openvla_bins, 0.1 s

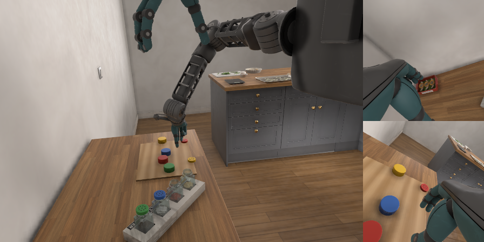R -14 98 1179, 6 94 34, 16 -34 93, 54, tips 15 12 124, 24 81 125, 7 81 125, -10 40 67. L -10 -139 426, 6 94 35, 90 -21 39, 96, tips 15 12 123, 21 -106 124, 4 -106 125, -13 -107 122. Base. Camera 591, -6 -94 -35

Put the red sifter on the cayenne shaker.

131 125 148 128 128 128 145 128 128 128 128 128 128 128 128 128 128 128 128 128 128 128 128 128 128 255 128 128 128 128 128 128 128 128 128 128 128 128 128 128 128
